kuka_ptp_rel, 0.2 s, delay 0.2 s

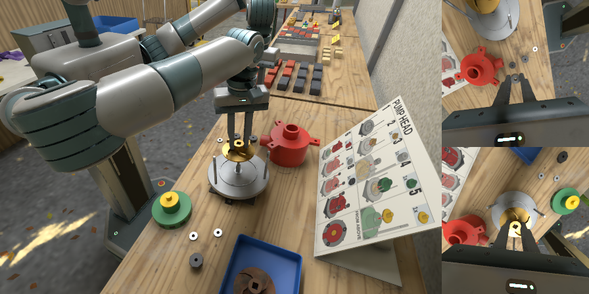R joints 109 17 -93 96 -72 91 -46, 567 -5 175, 0 0 -100, -82 -57 0, 29. L joints 126 43 -109 113 116 -86 154, 522 220 201, 0 0 -100, -100 2 0, 24. Torso joints 630. Base. Camera 753 -444 586, -36 65 -67, 88 47 -2

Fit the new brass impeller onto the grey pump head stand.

R: PTP_REL {A1 -0.51, A2 0.07, A3 -0.29, A4 0.34, A5 -0.54, A6 -0.43, A7 0.20}
R: GRIP(0.3)
L: GRIP(0.0)
